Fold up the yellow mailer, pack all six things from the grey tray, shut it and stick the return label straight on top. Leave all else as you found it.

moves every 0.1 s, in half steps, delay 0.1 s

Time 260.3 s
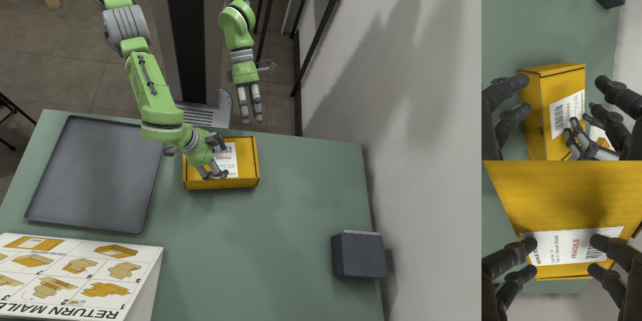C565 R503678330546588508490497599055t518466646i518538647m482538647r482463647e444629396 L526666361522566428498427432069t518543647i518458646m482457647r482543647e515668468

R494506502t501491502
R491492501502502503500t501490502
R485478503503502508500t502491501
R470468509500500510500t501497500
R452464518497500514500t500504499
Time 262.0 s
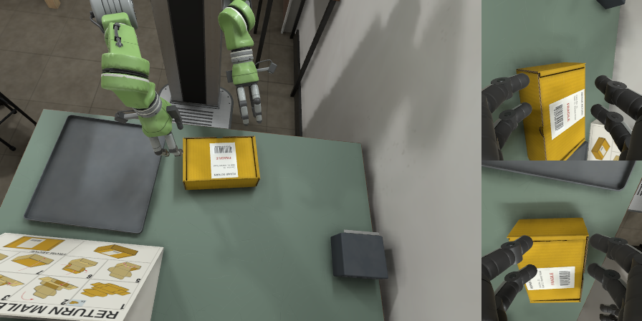C565 R473664339521598502493500600060t518462647i518538647m482538647r482463647e435626408 L526666360522566428498427432069t518543647i518458646m482457647r482543647e515668469

hold
hold
hold
hold
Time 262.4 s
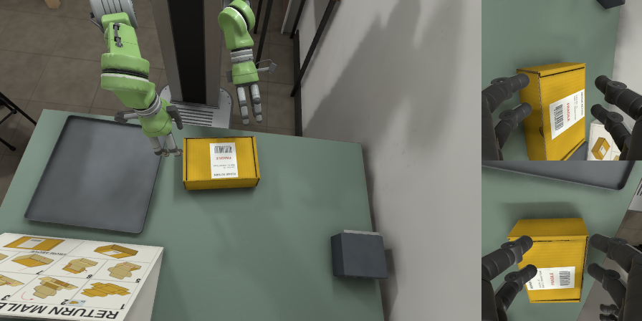C565 R473664339521598502493500600060t518462647i518538647m482538647r482463647e435625408 L526666360522566428498427432069t518543647i518458646m482457647r482543647e515668469

hold
hold
hold
hold
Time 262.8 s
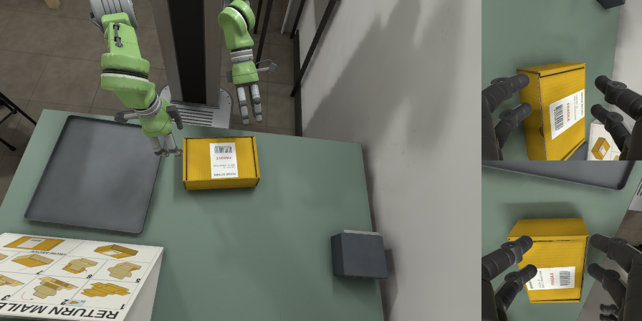C565 R473664339521598502493500600060t518462647i518538647m482538647r482463647e435625408 L526666360522566428498427432069t518543647i518458646m482457647r482543647e515668469

done
